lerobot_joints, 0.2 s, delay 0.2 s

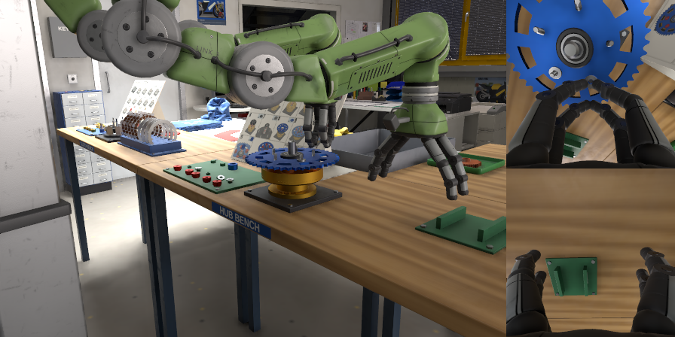R joints 28 -14 74 45 131 132 23, 459 -402 960, 0 -1 -100, 16 99 -1, 126, tips 19 -81 143, 18 80 143, -18 81 143, -18 -81 143. L joints -34 35 37 27 43 -124 -87, 562 -121 992, 0 1 -100, 96 28 0, 6, tips 18 10 146, 18 -12 146, -18 -6 146, -18 5 146. Torso joints 798. Base. Camera -272 -695 1183, 70 67 -25, 69 -72 -3
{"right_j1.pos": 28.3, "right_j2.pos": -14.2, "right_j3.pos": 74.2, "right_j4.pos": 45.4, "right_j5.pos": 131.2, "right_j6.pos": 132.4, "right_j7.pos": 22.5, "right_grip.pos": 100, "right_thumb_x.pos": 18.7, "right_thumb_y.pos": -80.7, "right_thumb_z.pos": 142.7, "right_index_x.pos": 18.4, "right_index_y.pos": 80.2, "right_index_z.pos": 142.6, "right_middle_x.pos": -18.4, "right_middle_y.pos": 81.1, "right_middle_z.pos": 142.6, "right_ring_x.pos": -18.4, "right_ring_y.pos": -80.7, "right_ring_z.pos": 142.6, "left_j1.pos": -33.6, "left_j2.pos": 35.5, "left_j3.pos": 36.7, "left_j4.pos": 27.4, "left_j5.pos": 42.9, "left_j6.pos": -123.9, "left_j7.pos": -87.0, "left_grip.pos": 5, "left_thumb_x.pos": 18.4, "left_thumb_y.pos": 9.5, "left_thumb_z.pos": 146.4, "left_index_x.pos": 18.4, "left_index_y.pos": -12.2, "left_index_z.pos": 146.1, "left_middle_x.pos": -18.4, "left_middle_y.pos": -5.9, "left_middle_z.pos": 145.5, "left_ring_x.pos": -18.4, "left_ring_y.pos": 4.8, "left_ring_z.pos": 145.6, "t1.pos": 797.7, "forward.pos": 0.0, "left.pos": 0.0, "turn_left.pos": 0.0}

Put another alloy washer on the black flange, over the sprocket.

{"right_j1.pos": 28.3, "right_j2.pos": -14.2, "right_j3.pos": 74.2, "right_j4.pos": 45.4, "right_j5.pos": 131.2, "right_j6.pos": 132.4, "right_j7.pos": 22.5, "right_grip.pos": 100, "right_thumb_x.pos": 18.7, "right_thumb_y.pos": -81.2, "right_thumb_z.pos": 142.8, "right_index_x.pos": 18.4, "right_index_y.pos": 80.9, "right_index_z.pos": 142.4, "right_middle_x.pos": -18.4, "right_middle_y.pos": 80.7, "right_middle_z.pos": 142.6, "right_ring_x.pos": -18.4, "right_ring_y.pos": -80.5, "right_ring_z.pos": 143.1, "left_j1.pos": -33.8, "left_j2.pos": 36.1, "left_j3.pos": 34.4, "left_j4.pos": 27.5, "left_j5.pos": 41.4, "left_j6.pos": -121.3, "left_j7.pos": -88.3, "left_grip.pos": 0, "left_thumb_x.pos": 18.5, "left_thumb_y.pos": -0.9, "left_thumb_z.pos": 141.7, "left_index_x.pos": 18.4, "left_index_y.pos": 3.3, "left_index_z.pos": 139.1, "left_middle_x.pos": -18.4, "left_middle_y.pos": 8.3, "left_middle_z.pos": 138.3, "left_ring_x.pos": -18.4, "left_ring_y.pos": -9.5, "left_ring_z.pos": 138.0, "t1.pos": 797.7, "forward.pos": -0.1, "left.pos": 0.0, "turn_left.pos": 0.0}
